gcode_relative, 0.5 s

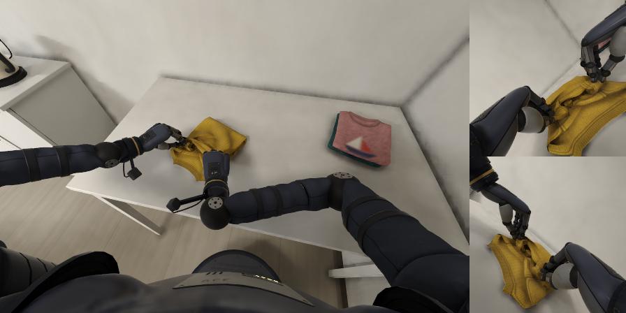R 438 114 45, 58 11 -80, 79 16 59, 0, tips 16 41 125, 22 52 126, 5 50 126, -12 47 122, -28 49 110. L 509 241 46, 44 -40 -80, -59 54 -60, 0, tips 16 -43 125, 22 -56 127, 4 -48 126, -13 -47 122, -28 -49 109. Base. Head 6 54. Camera 122 7 534, 58 6 -81, 10 -100 0

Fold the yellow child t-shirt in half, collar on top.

T1 G91 G1 X-6.2 Y3.2 Z1.2 A1.8 B-6.5 C-7.2 S0.0
T2 G91 G1 X-8.2 Y4.8 Z1.4 A-4.5 B-5.1 C1.2 S0.0
